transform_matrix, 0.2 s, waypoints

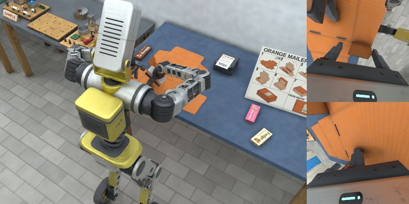R 439 87 15, 3 51 -86, -5 -86 -51, 0. L 359 158 60, 0 0 -100, -100 6 0, 88. Base. Camera -628 -593 1285, 56 34 -75, 51 -86 -1
right matrix: 0.998 -0.047 0.031 0.439 -0.056 -0.858 0.511 0.087 0.003 -0.512 -0.859 0.015; gripper: 0.000
left matrix: -0.056 -0.998 -0.001 0.359 -0.998 0.056 -0.002 0.158 0.002 0.000 -1.000 0.060; gripper: 0.088
base: 0.000 0.000 0.000

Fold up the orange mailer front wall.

right matrix: 0.998 -0.050 0.027 0.439 -0.057 -0.864 0.500 0.086 -0.002 -0.500 -0.866 0.003
left matrix: -0.054 -0.999 0.003 0.381 -0.999 0.054 -0.003 0.157 0.003 -0.003 -1.000 0.076
